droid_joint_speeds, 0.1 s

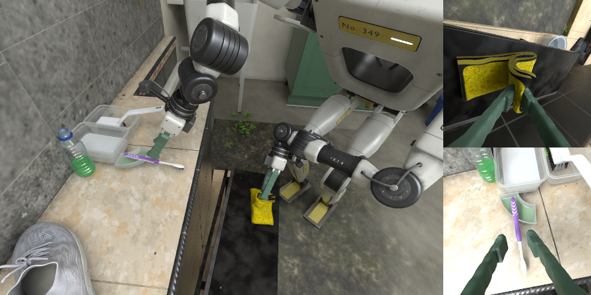R joints 151 4 -131 76 -71 3 28, 770 -224 755, 33 -37 -87, -74 -67 0, 36. L joints 75 1 -95 89 -4 -103 48, 479 -27 476, 58 24 -78, 55 59 59, 6. Torso joints 204. Camera 933 228 1200, -48 -53 -70, -77 64 3

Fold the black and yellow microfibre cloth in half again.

[0.00, 0.01, 0.00, 0.01, 0.00, 0.00, 0.00, 0.71, -0.04, -0.45, -0.48, -0.69, 0.06, 0.05, 0.33, 0.94, 0.000]
